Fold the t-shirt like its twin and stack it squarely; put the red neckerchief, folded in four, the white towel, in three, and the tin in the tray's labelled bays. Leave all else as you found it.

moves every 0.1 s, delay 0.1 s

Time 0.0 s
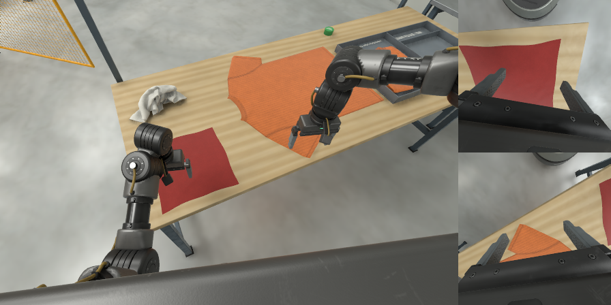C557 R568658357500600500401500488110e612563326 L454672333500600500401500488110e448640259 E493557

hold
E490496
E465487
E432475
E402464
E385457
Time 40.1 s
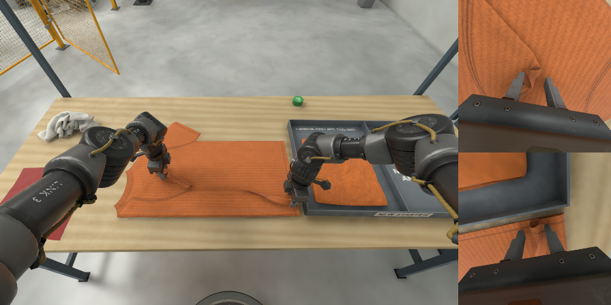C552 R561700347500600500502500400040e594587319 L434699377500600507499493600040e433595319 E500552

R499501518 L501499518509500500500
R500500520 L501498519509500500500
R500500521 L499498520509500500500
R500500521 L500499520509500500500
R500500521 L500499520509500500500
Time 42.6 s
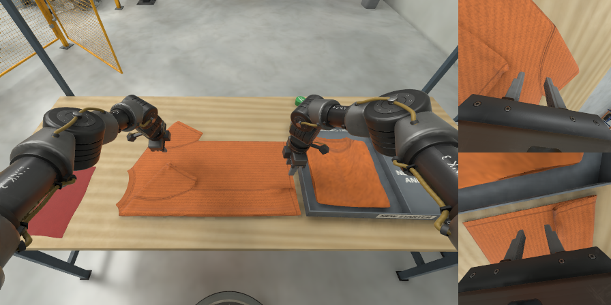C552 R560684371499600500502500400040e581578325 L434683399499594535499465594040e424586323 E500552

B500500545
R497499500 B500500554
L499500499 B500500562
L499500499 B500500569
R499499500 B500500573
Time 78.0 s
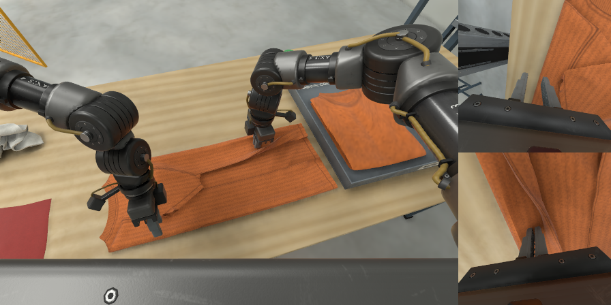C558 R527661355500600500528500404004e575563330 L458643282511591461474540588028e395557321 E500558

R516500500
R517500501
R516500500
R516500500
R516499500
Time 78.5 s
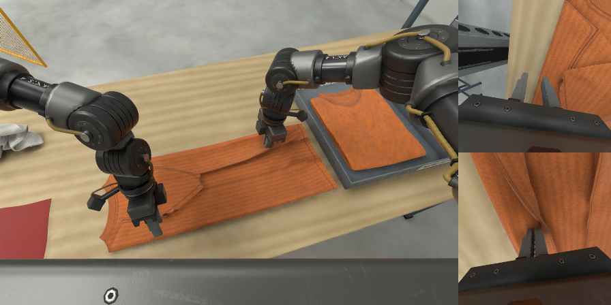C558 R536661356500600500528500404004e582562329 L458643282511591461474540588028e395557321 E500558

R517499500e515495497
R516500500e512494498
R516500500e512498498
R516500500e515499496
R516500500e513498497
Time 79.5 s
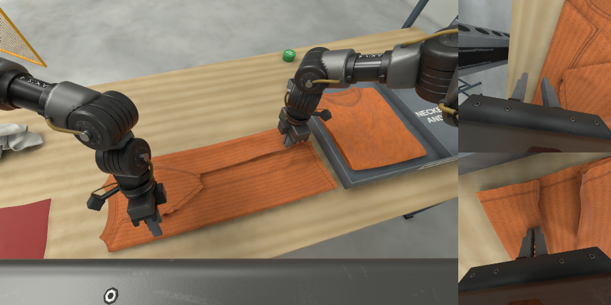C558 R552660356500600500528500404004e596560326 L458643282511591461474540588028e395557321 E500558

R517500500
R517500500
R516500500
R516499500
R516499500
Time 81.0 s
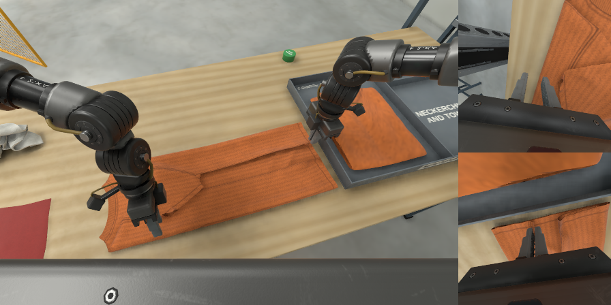C558 R570651354500600500528500404004e611552320 L458643282511591461474540588028e395557321 E500558

R501491498
R501494499
R501497499
hold
hold
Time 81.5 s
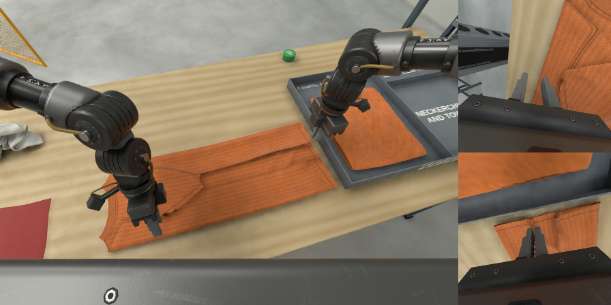C558 R570648353500600500528500404004e612550320 L458643282511591461474540588028e395557321 E500558

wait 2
R499500501 B500500498
R498500501500499500500 L501500501 B500500496
R498500501 B500500495
R497500501 L502500501500501500500 B500500493
R495500502500499500500 L502500501 B500500491
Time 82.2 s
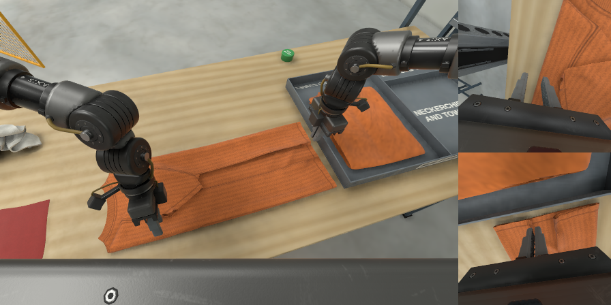C558 R570648354500600500529500404004e611550320 L459643282511591461475540588028e396557321 E500558

R494500503 L502500501500501500500 B500500489
R492499504500498500500 L502500501 B500500488
R490499505500498500500 L502500501500501500500 B500500487
R488500505500497500500 B500500486
R486500506500497500500 L501500501 B500500484
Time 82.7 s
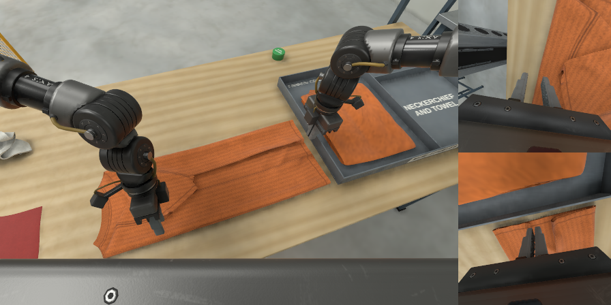C558 R565648356500600500532500405004e607550322 L460643283510591461476540588028e397557322 E500558

R486500506500497501500 L502499501500501500500 B500500483
R485500507501497501500 B500500481
R483500507501497500500 L502500501 B500500480
R481500507500496500500 B500500480
R480500507500496500500 L501500500500501499500 B500500479
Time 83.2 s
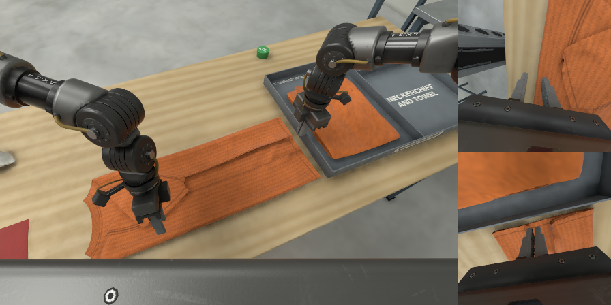C558 R557648359499600500537501407004e600551325 L460643283510591461477540589028e399556323 E500558

R478500508500496500500 B500500477
R478500508500496500500 L501500500 B500500477
R478500507500495500500 L501500501 B500500477
R477499507500495500500 B500500477
R475499507500495500500e474498505 B500500476
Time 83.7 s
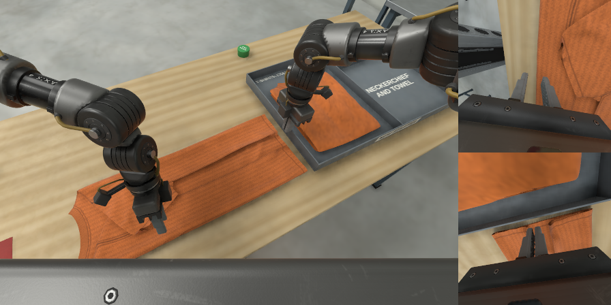C558 R546648363500600500545500410004e588552328 L461643283510591461478541589028e399556323 E500558

R475500507500495500500e473498506 L500500500 B500500476
R475500507501495500500 L501500500 B500500476
R475500506501495500500 B500500476
R475499506500495500500 B500500476
R475500504500495500500 B500500476
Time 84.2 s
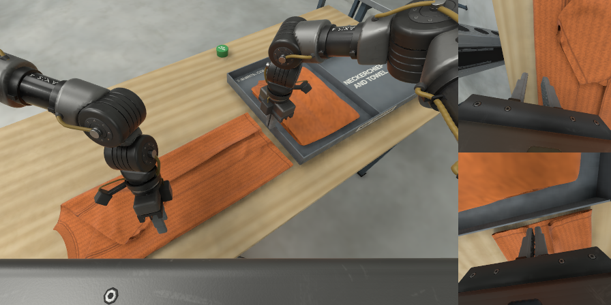C558 R533648367500600500552500415004e575552330 L461643284510591461478541589028e399557323 E500558

R474500504500495500500 B500500477
R474500504500495500500 L499500499 B500500478
R474500504500495500500 B500500479
R475500503501496500500 L499500499 B500500479
R477500502500496500500 L499500499 B500500481
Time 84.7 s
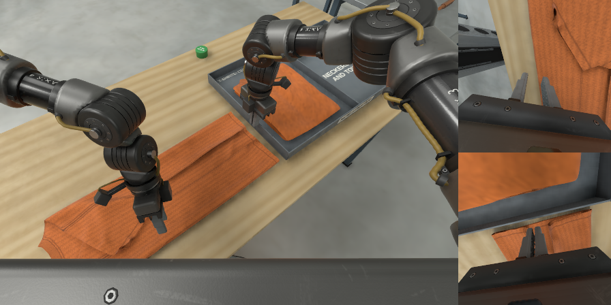C558 R518648369500600500560500420004e559553331 L461643283510591461478541589028e398557322 E500558

R478500502500496500500 L499500499 B500500482
R478499502500496500500 L499500499500499500500 B500500483
R480500501500496500500 B500500484
R481500501501496500500 L499500499 B500500485
R482500500501496500500 L498500499 B500500487
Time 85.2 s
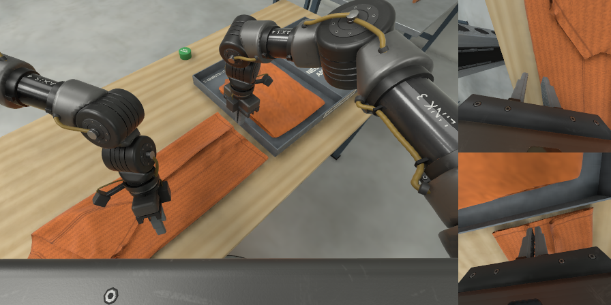C558 R507648370500600500566500425004e547555329 L460643283511591461477541588028e398557322 E500558

R484499500500497500500 L498500499500499500500 B500500489
R485500500500498500500 L498499499 B500500490
R487500500500498500500 B500500491
R489500500500498500500 L499500499 B500500493
R491499500500498500500 L499500498500499501500 B500500495
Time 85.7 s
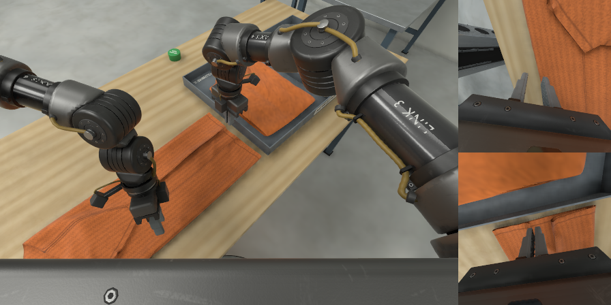C558 R501648370500600500569500428004e539556327 L460643283511591461476541588028e397557322 E500558

R492500500 L498500498
R494500500500499500500 L498500499500499500500 B500500499
R495500500 L498500499
R496500500500499500500 L498500499
L499500499
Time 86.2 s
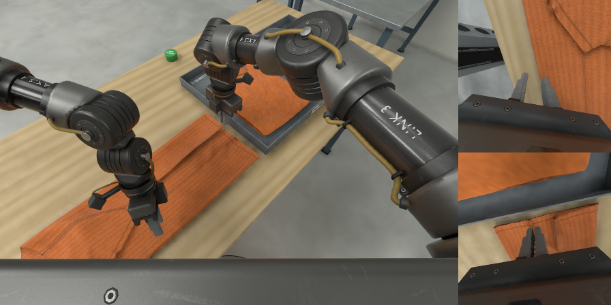C558 R497648370500600500571500429004e534557325 L459643282511591461475541588028e395557321 E500558

hold
hold
R502499498500503500504 L499499505501500500500
R504499495500506500507 L498499512503501501503
R507498492500509500500 L498498519505501501500
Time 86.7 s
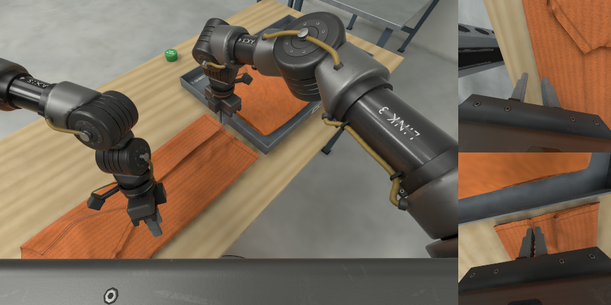C558 R497648369500600500568500427011e536556326 L458643284511592463475539589028e395556321 E500558

R510497489500511500507 L498497525506502501506
R512496487500515500500 L496496532508502502500
R512495485500517500507 L495496537509502502503
R513495484500518500500e527496507 L494496539510502502500
R513496484500518500507e525493505 L494496540510502503503
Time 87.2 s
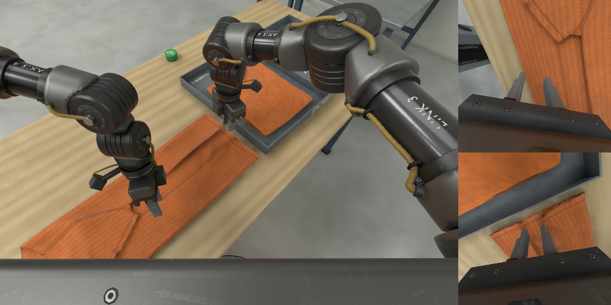C558 R502646363500600500549500413025e550554330 L456641299507596474477527593037e395550321 E500558

R514496484500519500500e524493504 L495496539510503503500
R514495484499518500507e521493504 L495496539510503502503
R513495484499518500500e519491503 L495495539510502502500
R512496483500518500506e519490501 L494495539510502502500e505487501
R512497484500518500500e518495501 L496496539509503502500e507490502
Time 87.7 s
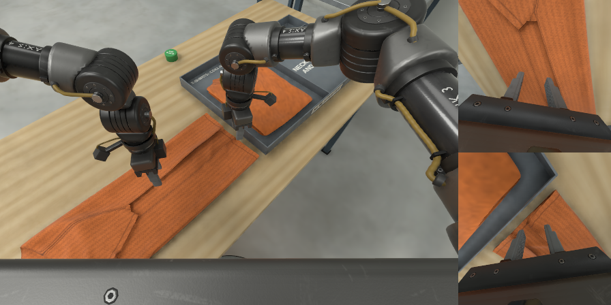C558 R510644354500600501514501401045e561550331 L453639322502600492481508598043e397544321 E500558

R512498486499518500500e518500501 L500498538508505502500e510493504
R509500489499517500500e513504500 L507502535505510501500e515498506
R506502492500516500500e506499501 L513504535503515500503e518502507
R503503494500515500500e502496500 L517506534501518500500e523504509
R503503495499514500500e504498499 L517506533500518500500e528502510
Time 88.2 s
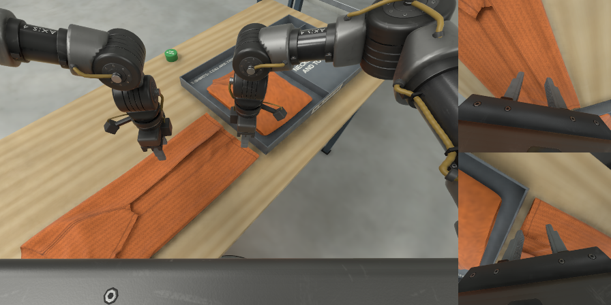C558 R514644349500600501487501401045e566549331 L456639339500600500498500600043e405543325 E500558

R503503494499514500500e503502500 L518506534500519500500e528502509
R504503494500515500500 L519506534501519500500
R504503495500515500500 L519506533501518500500
R503503495500515500500 L518506534501518500500
R503503494500515500500 L518507534501518500500
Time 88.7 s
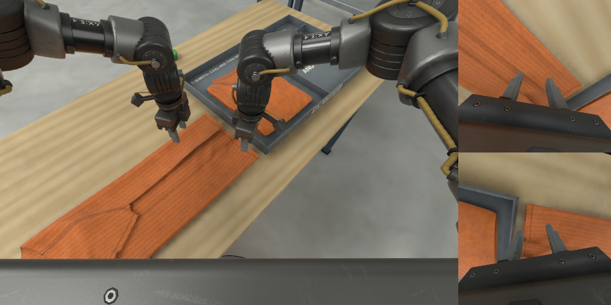C558 R516645346500600500461500408045e569552331 L465643357500600500531500595046e421545329 E500558

R503503494500515500500 L518507533501518500500
R503503495500515500500 L519507533500518500500
R503504495500514500500 L519506533500518500500
R503503495500513500500 L516505529501516500500
R503502496500511500500e502498500 L513505525501514500500
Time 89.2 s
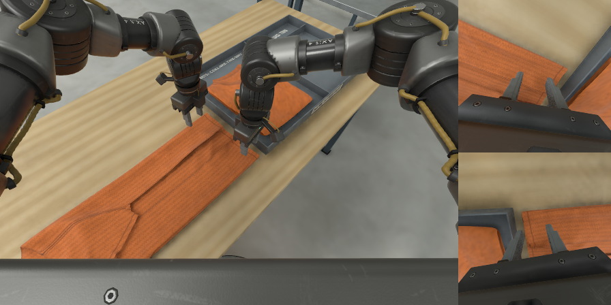C558 R517647343500600500436500423045e571555331 L475647375500600499562501578046e442549330 E500558

R501501496500508500500e500493500 L509504519501510500500
R501501498500506500500e499492500 L507502513501507500500
L504501507501504500500
R500500499
hold
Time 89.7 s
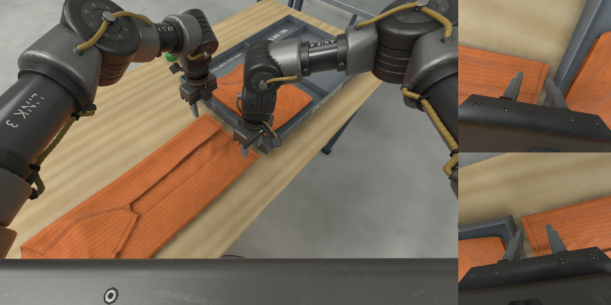C558 R518648342500600500429500429045e571552331 L479648381500600500571500570046e452553329 E500558

hold
hold
R500502500 L500502500
R500505500 L500506499
R499509500 L499510499e501512500
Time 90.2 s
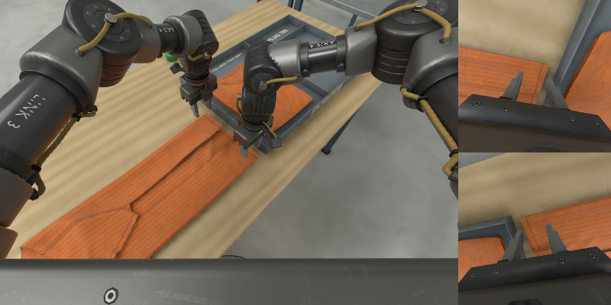C558 R518649342500600500429500429045e571553331 L479649381500600500571500571046e452554329 E500558

R498512500 L498512500e502516499
R498515499 L498515499e503518499
R498517499 L499517499e504517498
R499516499 L499516499e505514499
R499513500 L499513499e504510499
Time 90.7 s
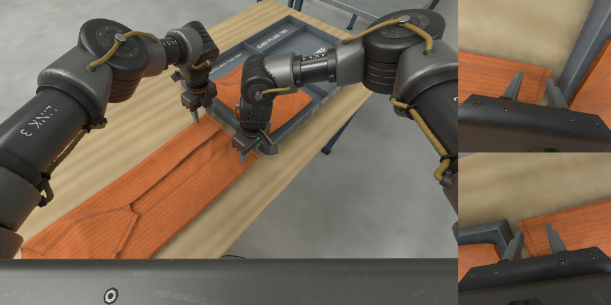C558 R517657342500600500429500429045e569559331 L478657381500600500571500571046e453562328 E500558

R499509500 L500509499500500500500e503507499
R499507499 L500508499e503506499
R500504499
R500501500 L500501500500500500497
hold
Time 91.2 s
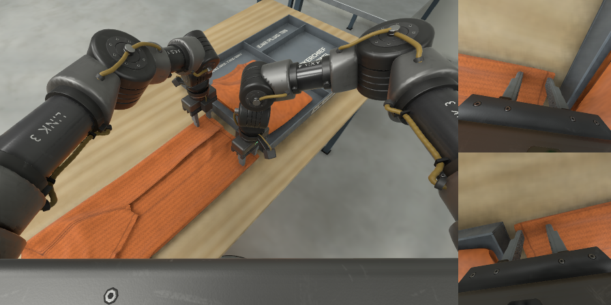C558 R517660341500600500429500429045e569561331 L478660381500600500571500571044e454565328 E500558

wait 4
R500501500 L499500500500500500503
R500502500 L499501500
R500502500 L500503500
R500502500 L501503500500500500497
R500503499 L500503500
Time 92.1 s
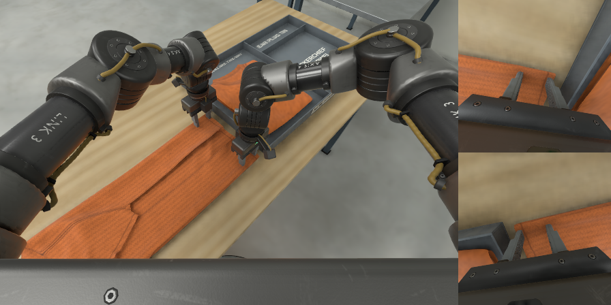C558 R517660342500600500429500429045e569562331 L478661381500600500571500571046e455566328 E500558

R500503499 L500503500
R500503500 L500503500
R500503500 L500503500
R500503500
R500503500 L500503499
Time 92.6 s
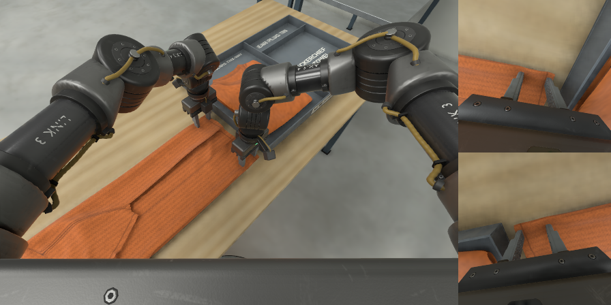C558 R517662342500600500429500429045e568563331 L477662381500600500571500571043e456567328 E500558

L500503499500500500503
hold
hold
L500502500499500500497
hold
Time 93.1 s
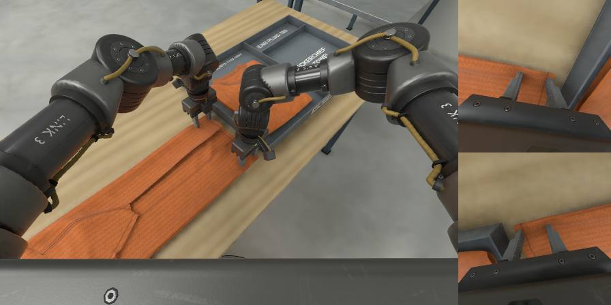C558 R517662342500600500429500429045e568563331 L477662381500600500571500571043e456567328 E500558

hold
hold
hold
R500503500499500500492 L500503499500500500496
hold
hold
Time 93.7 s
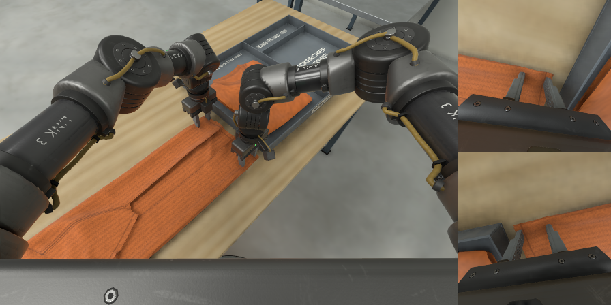C558 R517662342500600500429500429045e568563331 L477662381500600500571500571039e455567328 E500558

L500503500
hold
hold
R500502500500500500503 L500504500
R500503500
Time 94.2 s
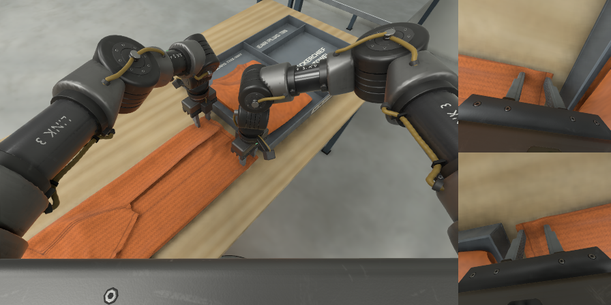C558 R517662342500600500429500429037e568563331 L477662381500600500571500571039e456567328 E500558

R500503500500500500497 L500503499500500500494
hold
hold
L500504500
R500503500499500501493 L500504500499500500495
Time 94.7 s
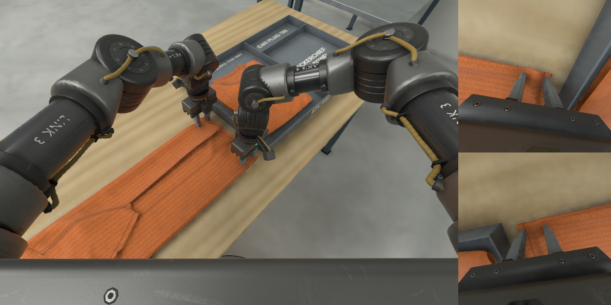C558 R517662342501600500429501429035e568563331 L478662381500600501571499571033e455567328 E500558

hold
hold
hold
R501503500500500500495 L500503499500500500494
hold
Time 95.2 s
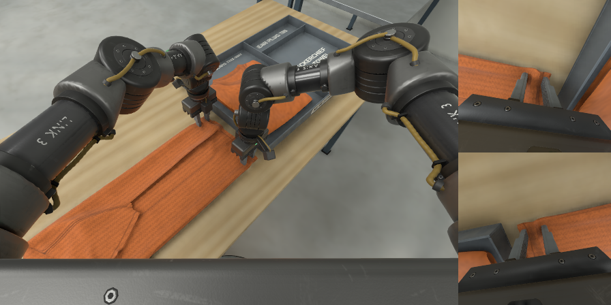C558 R517662342500600500429500429024e568563331 L478662381500600500571499571023e456567328 E500558

hold
L500504499
R500503501500500500494 L500504499499500501495
hold
hold
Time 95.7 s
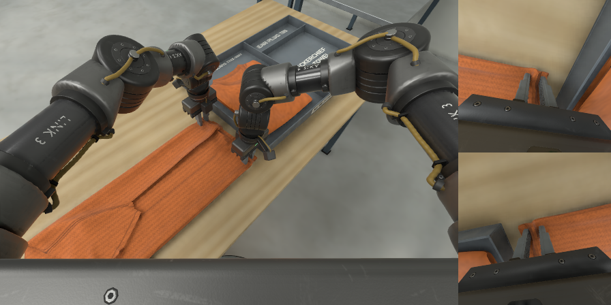C558 R516662342500600500430500429018e568563331 L478662381500600500571500571019e456567328 E500558

hold
R501503501500500500495 L499504499500500500494
hold
hold
L500504500499500500500
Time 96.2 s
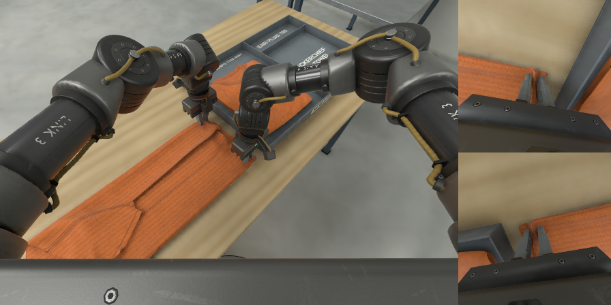C558 R517662342500600500430500429014e569563331 L478662381500600501571499571013e455567328 E500558

R501503500500501499495 L500504500499500500496
hold
L499504499
R500503501
R500504501499500500497 L499504499499500500496
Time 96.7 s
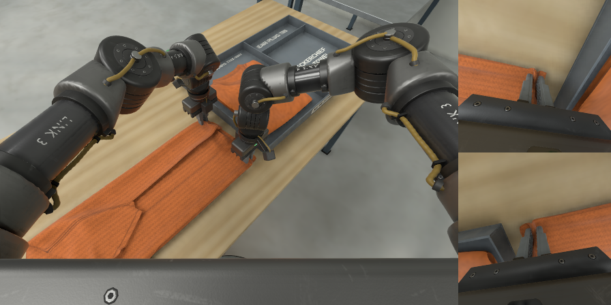C558 R517662342500600500429500430010e568563331 L478662381500600500571500571010e456567328 E500558

R500503500499500500497
hold
hold
L500503499
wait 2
L500504500
hold
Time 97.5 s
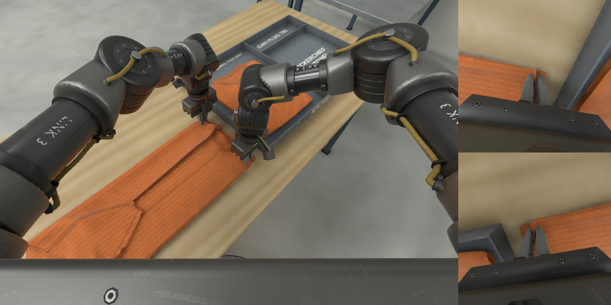C558 R516662342500600500429500430008e568563331 L478662381500600500571500571007e456567328 E500558

hold
hold
hold
hold
R501504501
hold
R501503500500500500500
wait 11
L500503499
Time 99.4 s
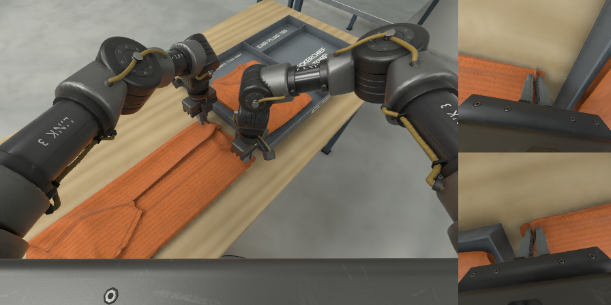C558 R517662342500600500429500429008e568563331 L478662381500600500571500571007e457567328 E500558

hold
L500504500
hold
hold
hold
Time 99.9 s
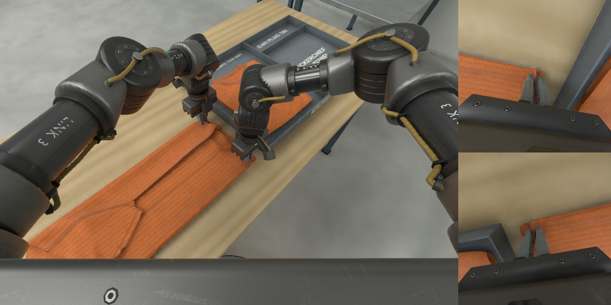C558 R517662342500600500429500429008e568563331 L478662381500600500571500571007e457567328 E500558

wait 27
R501500501 L500499500
R501495501 L500495500
R501489501 L500489500
R501483501 L501483500
R501477501 L501477501
R502474501 L502474501
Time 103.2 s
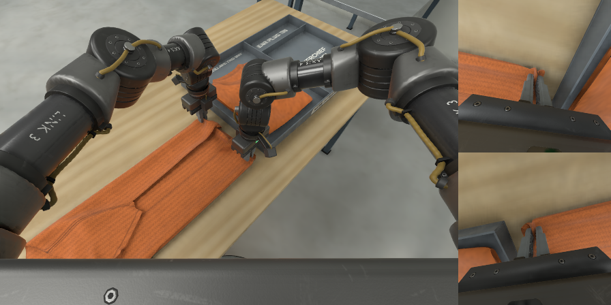C558 R517656342500600500429500429008e570558331 L478656381500600500571500571007e454561328 E500558

R502473501 L501472501
R502473502 L501473501
R502473502e503477500 L501474501
R501473501500500500500e503473500 L502473501
R501473501e502471499 L502472501
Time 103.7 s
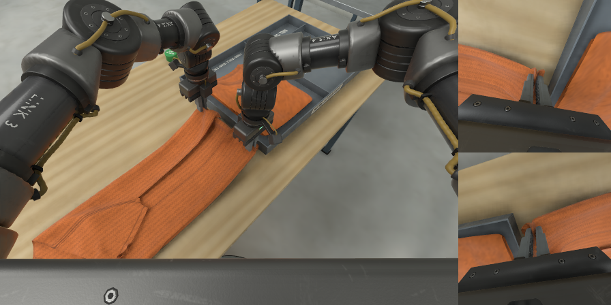C558 R518641343500600500429500429008e572547331 L479641382500600500571500571007e452551329 E500558

R502473501e502473498 L502472501
R502473501e501475497 L501473500
R502472502 L501473501
R501473502e502476496 L501473501
R501474502e500472495 L502474501
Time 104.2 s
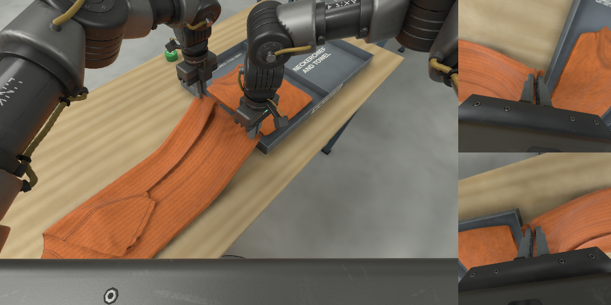C558 R519628343500600500429500429008e573534329 L479628383500600500570500571007e451541329 E500558

R502476501e500476495 L502476501
R501480500e502484496 L501480500
R501485500e502489497 L501485501
R501489501 L501489501
R500494501
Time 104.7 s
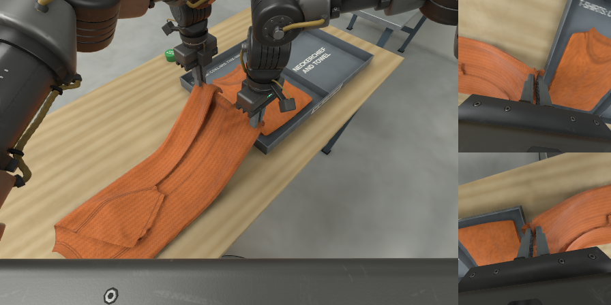C558 R519618344500600500429500429008e574525328 L480617383500600500571500571007e453536328 E500558

L499498500
hold
hold
hold
hold
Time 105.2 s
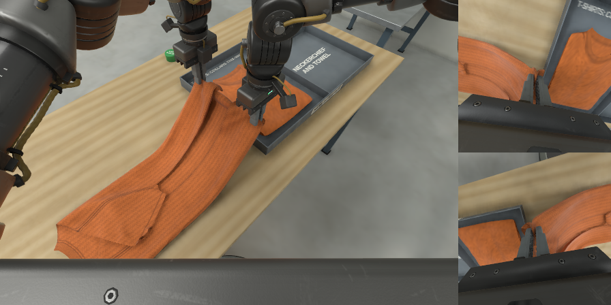C558 R519617344500600500429500429008e574525327 L480617383500600499571500571007e453535328 E500558

hold
L500499500
R500496500e501496500 L500496500501501500500e499495500
R500490500e501489500 L500490500e498488500
R500482499e501482500 L500483500e499482500
R500477499e501477500 L500477499e501478500
R500472499e501474499 L500472499e501474499
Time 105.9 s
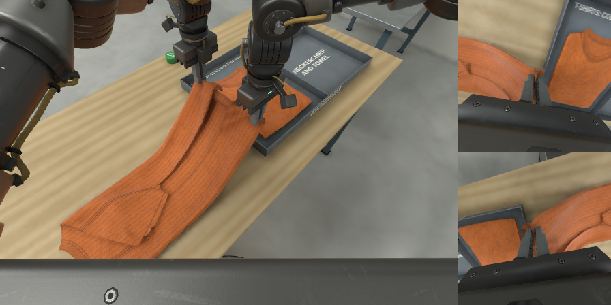C558 R519616344500600500429500429008e574525327 L480616383500600500571500570007e453535328 E500558

R501472500e501474499 L500472499e501474499
R501476500e501477499 L500475499e501477499
R500480500e500480500 L500480500e501480500
R500480500e500480500 L500481500e501480500
R499480500e500480500 L500481500e501480500
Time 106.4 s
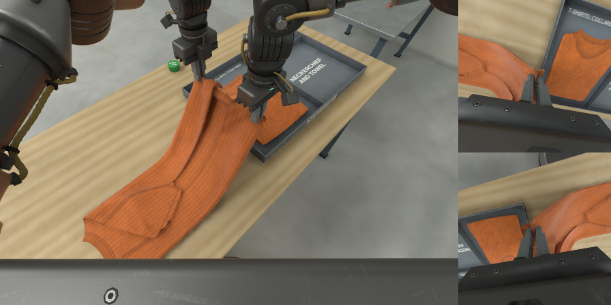C558 R519614344500600500429500429008e574523327 L480614383500600500571500570007e453534328 E500558

R500482500e500481500 L500481499e501481500
R500481499e500481500 L500481499e501481500
R500480500e500481500 L500480500e501481500
R500481500e500481500 L500481500e501481500
R500481500e500481500 L500481500e501481500
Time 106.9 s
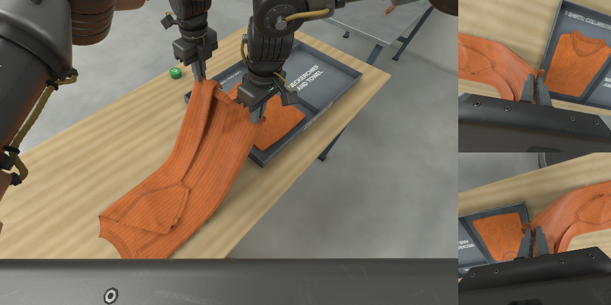C558 R519614344500600500429500429008e574523327 L480614383500600500571500570007e453534328 E500558

R500481500e500481500 L500481500e501481500
R500481500e500481500 L500481499e501481500
R500484499e500483501 L500484499e500483501
R500490499e500488502 L499490500e500488501
Le499496501
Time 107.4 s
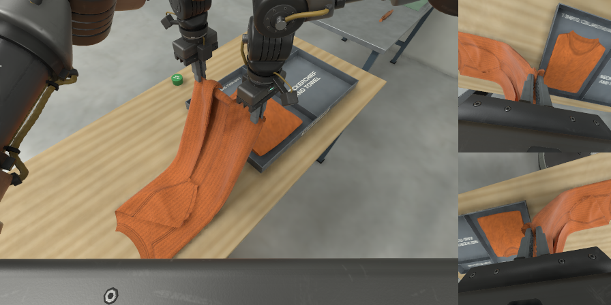C558 R519616344500600500429500429008e574524327 L480616383500600500571500570007e452534328 E500558

L500500500
hold
hold
hold
hold
